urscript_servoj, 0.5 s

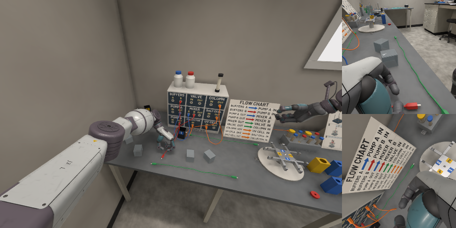R joints 34 68 -2 79 99 -82 94, 669 -615 1142, 39 88 -27, 20 -36 -91, 7, tips 24 39 133, 26 78 136, 8 55 93. L joints 86 4 -111 28 -38 86 100, 714 -5 828, -45 14 -88, 25 97 3, 6, tips 24 -39 133, 26 -78 135, 9 -54 93. Torso joints 542. Base. Camera 151 -6 1537, 81 -6 -58, -7 -100 0
servoj([0.5862, 1.1940, -0.0275, 1.3819, 1.7353, -1.4368, 1.6477]) # right
rq_move(240) # right
set_thumb([0.024, 0.039, 0.133]) # right
set_index([0.026, 0.078, 0.136]) # right
set_middle([0.008, 0.055, 0.093]) # right
servoj([1.4968, 0.0612, -1.9403, 0.4808, -0.6682, 1.5019, 1.7384]) # left
rq_move(241) # left
set_thumb([0.024, -0.039, 0.133]) # left
set_index([0.026, -0.078, 0.135]) # left
set_middle([0.009, -0.054, 0.093]) # left
set_torso([0.542])
set_base([0.000, 0.000, 0.0000])

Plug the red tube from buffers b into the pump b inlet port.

rq_move(241) # right
set_thumb([0.024, 0.038, 0.133]) # right
set_middle([0.008, 0.054, 0.093]) # right
servoj([1.4790, 0.0946, -1.9473, 0.5500, -0.7041, 1.4452, 1.6526]) # left
set_thumb([0.024, -0.038, 0.133]) # left
set_index([0.027, -0.078, 0.135]) # left
set_base([0.000, 0.000, -0.0001])
